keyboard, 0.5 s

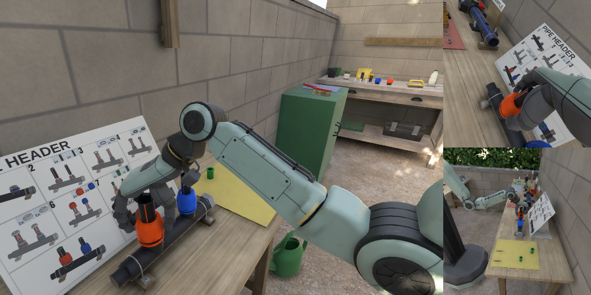R -153 366 379, 0 100 1, -100 0 3, 61, tips 19 16 149, 31 96 150, 8 96 150, -13 48 79. Base. Camera 475, 1 43 90, 100 -2 0

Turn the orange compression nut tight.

> s1 q42 ring 0 0 1
